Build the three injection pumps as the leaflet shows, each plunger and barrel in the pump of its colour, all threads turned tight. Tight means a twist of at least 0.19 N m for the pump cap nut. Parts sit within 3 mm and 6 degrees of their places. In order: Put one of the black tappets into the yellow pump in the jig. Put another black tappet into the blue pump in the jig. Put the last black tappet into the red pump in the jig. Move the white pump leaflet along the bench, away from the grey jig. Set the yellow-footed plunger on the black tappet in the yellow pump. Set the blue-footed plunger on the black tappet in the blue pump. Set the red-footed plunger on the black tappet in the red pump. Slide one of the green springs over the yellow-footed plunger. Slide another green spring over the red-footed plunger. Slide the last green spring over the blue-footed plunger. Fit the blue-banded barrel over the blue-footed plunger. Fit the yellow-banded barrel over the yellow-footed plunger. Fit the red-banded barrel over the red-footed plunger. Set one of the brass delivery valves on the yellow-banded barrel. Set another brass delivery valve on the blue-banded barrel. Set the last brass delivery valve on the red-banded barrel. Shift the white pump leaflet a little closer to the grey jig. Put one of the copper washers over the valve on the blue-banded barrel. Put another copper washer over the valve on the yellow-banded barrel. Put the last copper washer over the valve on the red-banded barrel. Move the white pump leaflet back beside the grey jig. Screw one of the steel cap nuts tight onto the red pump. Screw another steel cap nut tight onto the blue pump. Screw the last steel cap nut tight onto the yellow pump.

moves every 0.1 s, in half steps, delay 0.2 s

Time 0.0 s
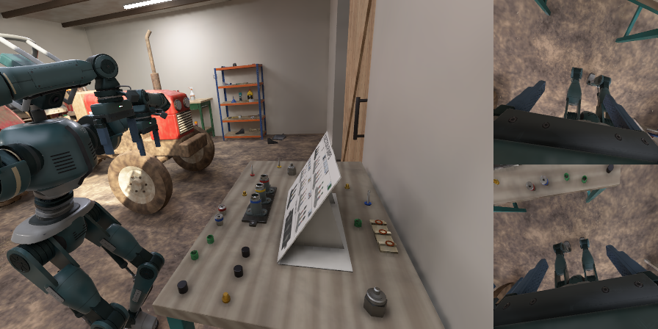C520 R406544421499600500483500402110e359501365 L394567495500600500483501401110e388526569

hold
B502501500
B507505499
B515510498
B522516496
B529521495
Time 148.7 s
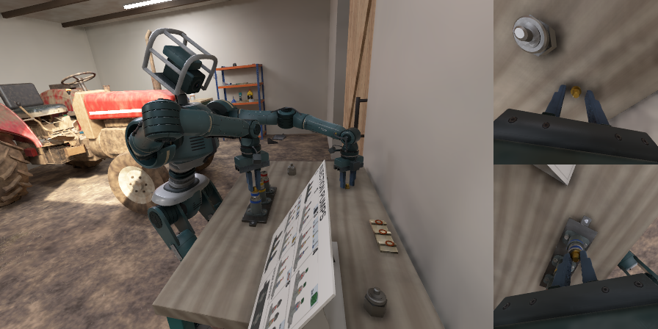C520 R499597441500600500409500459025e450522389 L598621479500600500595500532028e544553530

hold
hold
R500498500 L500496500
R500484500 L500478500
R498464499 L496456499
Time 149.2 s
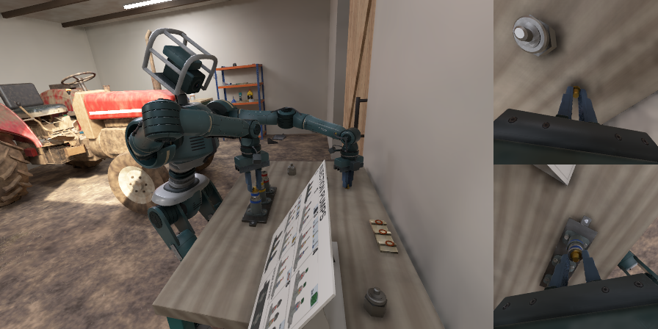C520 R499597441500600500409500459025e450522389 L598621479500600500595500532012e544553530

R485444490 L477432500
R467436478 L455418502
R444448463 L433420504
R427468454 L414432503
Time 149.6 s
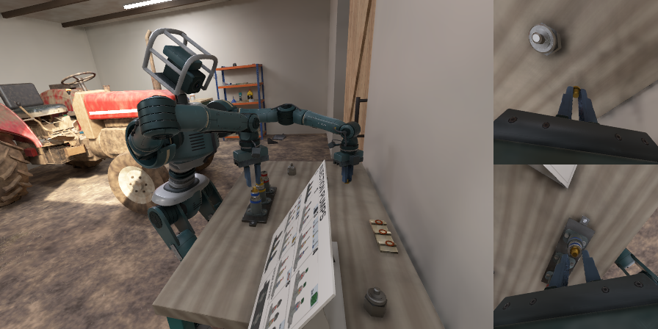C520 R497589440500600500409500459025e444518387 L595610479500600500595500532012e546544537

R422488449501500502500e405506464 L402444504
R425502452 L396454506
R440508463 L391464505
R460508474 L391470505e493472533
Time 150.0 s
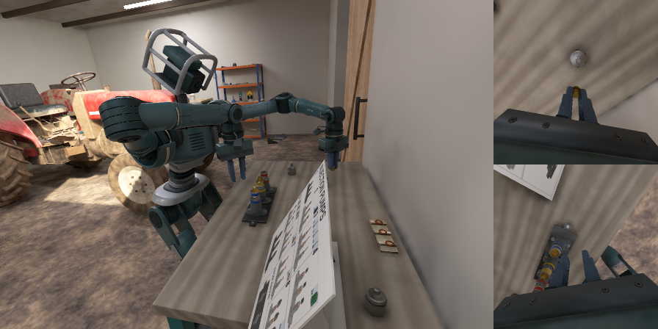C520 R482583430500600500409500459025e425519379 L577596480501600500595499532012e545535550

R482504486 L390474505e492472525
R495500495 L390480505e493478521
R500500500 L387484504e495482512
L387488504e495482504
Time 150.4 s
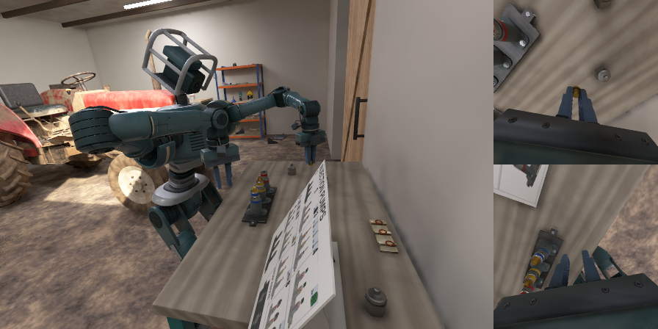C520 R474584425500600500409500459025e418522377 L551589481501600500595499532012e544530556

L387492504499500502500e495482495
L387498504
L390504505
L400514505
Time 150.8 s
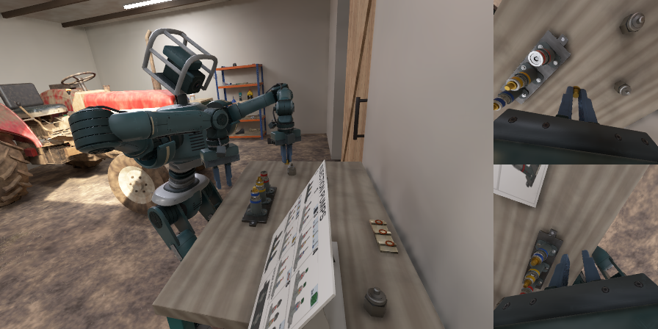C520 R474584425500600500409500459025e418522377 L530588481501600500595499532012e542526555

L432526502501500502500
L467534501
L490524501
L498510501501500502500
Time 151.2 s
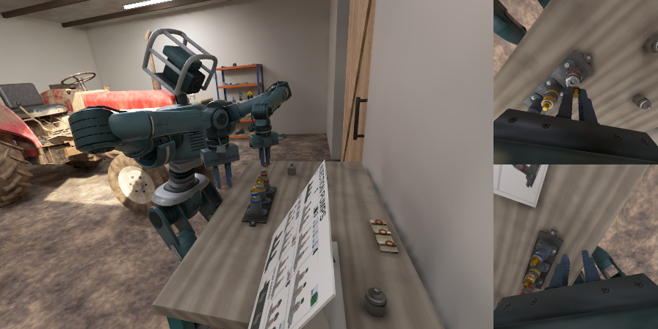C520 R474584425500600500409500459025e418522377 L512592482501600500595499532012e543526550

hold
hold
hold
L500504500
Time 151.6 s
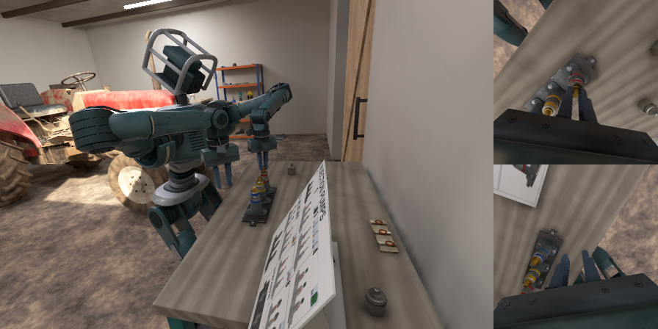C520 R474584425500600500409500459025e418522377 L512594482500600500595500532012e543527550

L502508499
L500510500
L500512500
L501510502
hold
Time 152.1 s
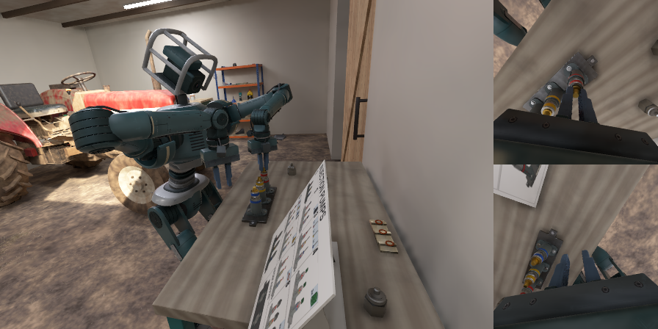C520 R474584425500600500409500459025e418522377 L512596482500600500595500532012e543528549

hold
L500502500500500500513
hold
hold
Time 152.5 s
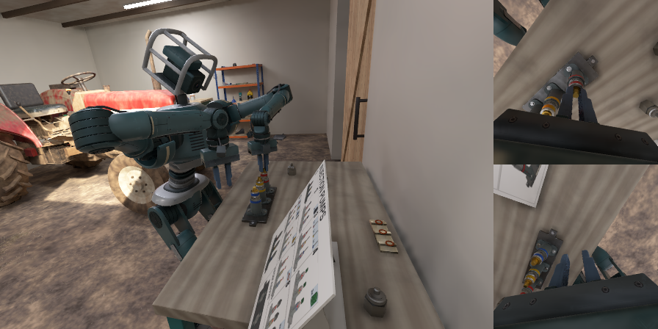C520 R474584425500600500409500459025e418522377 L512597482500600500595500532012e543528550

hold
L500494500
L500480500
L507462504e494478514
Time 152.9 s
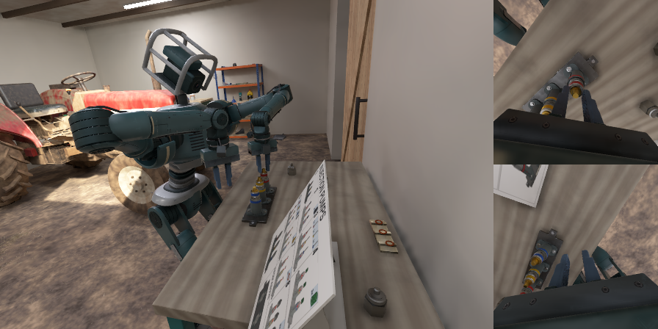C520 R474584425500600500409500459025e418522377 L512597482500600500595500532025e543528550

L520446511e489470528
L535446522e489478544
L551464534e493500556
L556482537
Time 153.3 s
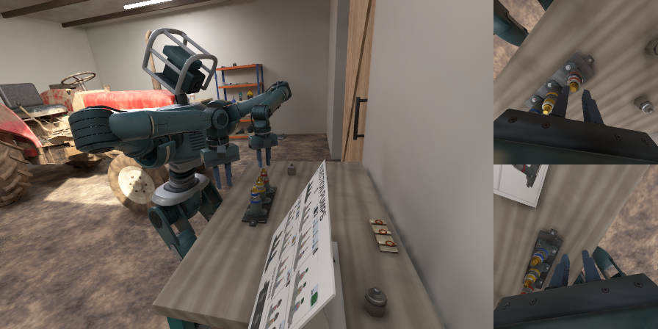C520 R474584425500600500409500459025e418522377 L514588484500600500595500532025e542523555

L545496529
L528502517501500498500
hold
L502500501
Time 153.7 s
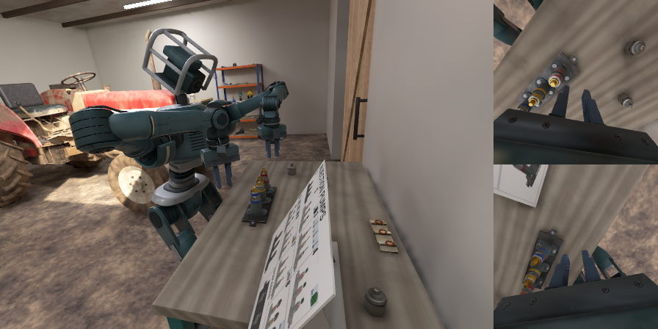C520 R474584425500600500409500459025e418522377 L525584491500600500595500532025e541525565

hold
hold
B500499499
B501496497
B503491495
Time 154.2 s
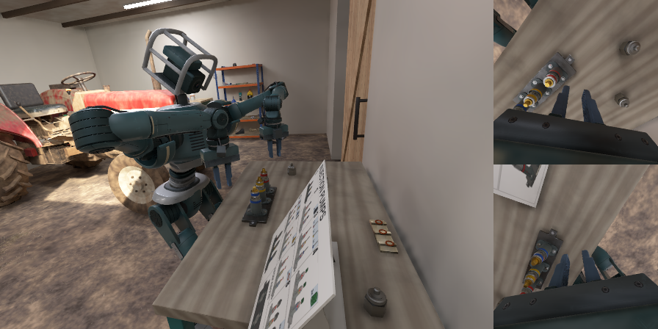C520 R474584425500600500409500459025e418522377 L525584491500600500595500532025e541525565

B504486492
B505481488
B506477485
B507473483
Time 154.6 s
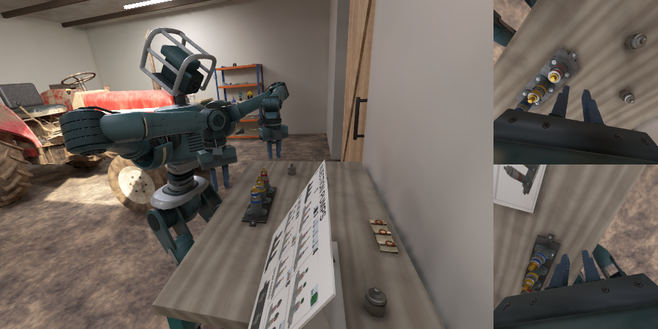C520 R470584417500600500408500462025e413522372 L523584481500600500596500529025e541525557

B508470481
B509467479
B509464477
B509463476
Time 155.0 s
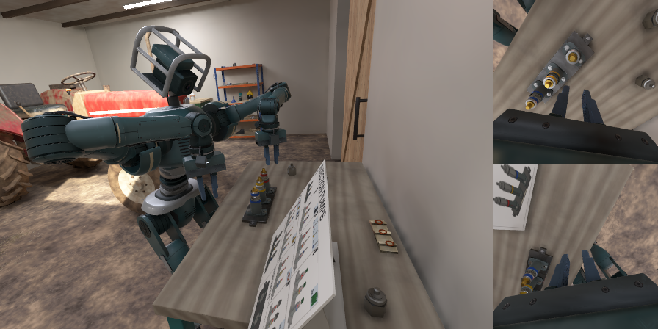C520 R462584404500600500406500466025e402522360 L518584465500600500597500525025e540525538

B510462476
B510462476
B510463477
B509465477
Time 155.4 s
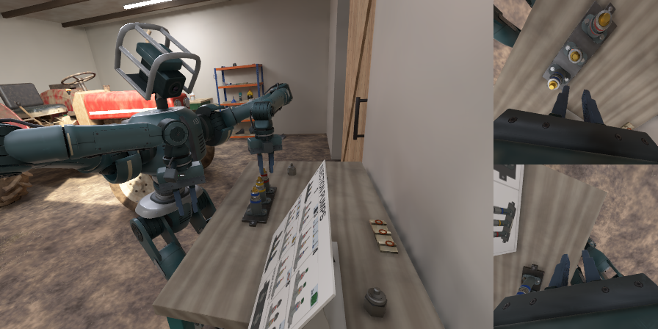C520 R450584386500600500404500473025e387522347 L510584443500600500598499518025e537525513

B509467479
B508469480
B507472482
B506476484
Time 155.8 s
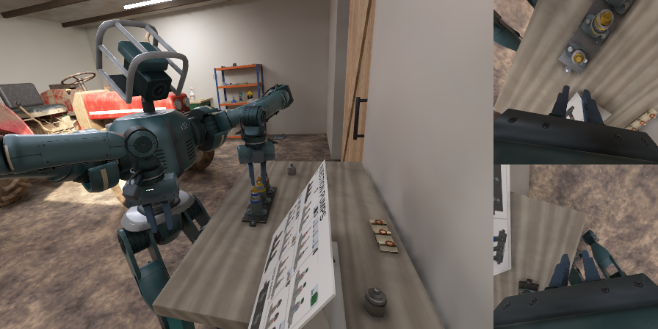C520 R436584369500600500402500480025e372522335 L501584421501600500599499510025e533525492

B505481488
B504485491
B503490494
B502495497
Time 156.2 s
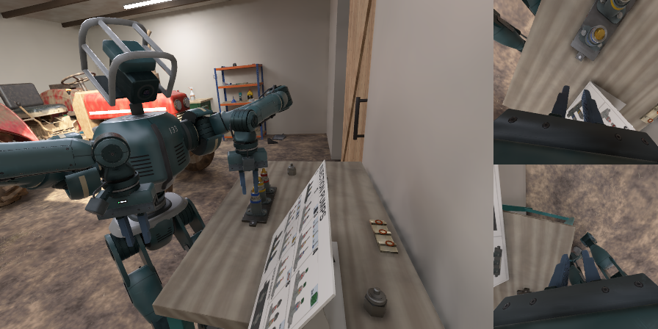C520 R429584361500600500401500484025e363522329 L495584411501600500600499507025e529525479

hold
hold
hold
hold
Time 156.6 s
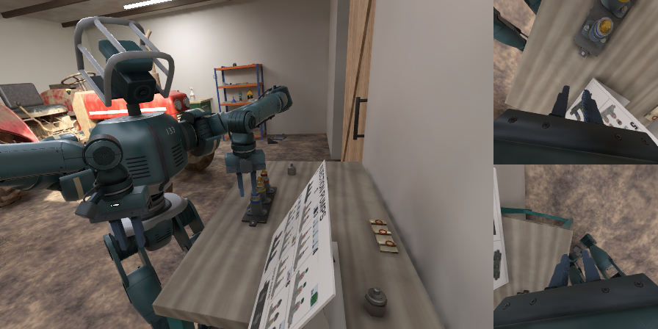C520 R429584360500600500401500484025e362522328 L495584410501600500600499507025e529525477

L500496500500500500530
L503480495496502499500
L507460488492506500500
L516438469487510499500
L529424448483512498500
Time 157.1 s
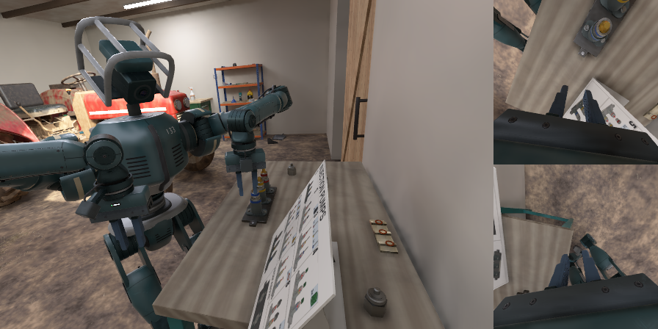C520 R429584360500600500401500484025e362522328 L495581410501600498600499505039e529524479

L541424431479514500500
L547434421480514501500
L551444413480514501500e493490469
L554450409480514501500e494492462
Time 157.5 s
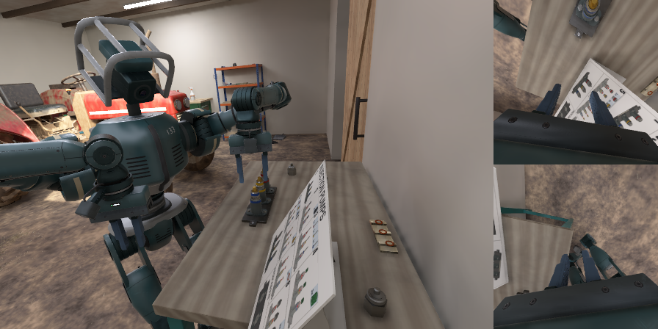C520 R429584360500600500401500484025e362522328 L503564396499599484600500495055e528522476

L556456408478514502500e495500458
L557462406478516502500
L558468403478516502500
L558474401478514504500
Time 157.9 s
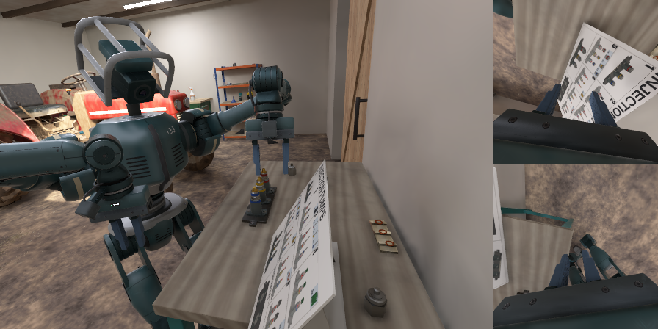C520 R429584360500600500401500484025e362522328 L515555376495595469599500484055e526521466

L556482404480512503500
L554488409480512503500
L542502426484510502500
L526512451488508503500
